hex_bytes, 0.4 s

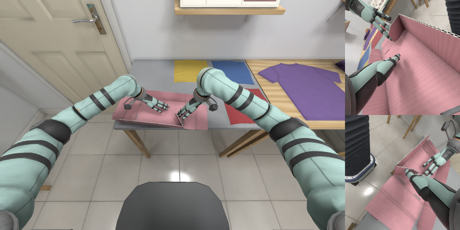R 112 461 295, 42 90 -7, -89 43 15, 25, tips 47 87 63, 23 120 82, 3 129 85. L -114 518 372, -14 99 10, -99 -13 -6, 25, tips 47 -87 62, 23 -120 81, 4 -129 86. Base. Head 0 45. Camera 1280, 0 84 54, 100 0 0

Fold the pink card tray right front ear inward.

87189E7D1800800800B4F8008008007F97F0806812800801800800800800800800E1A800800800800800800800800800800800800800800
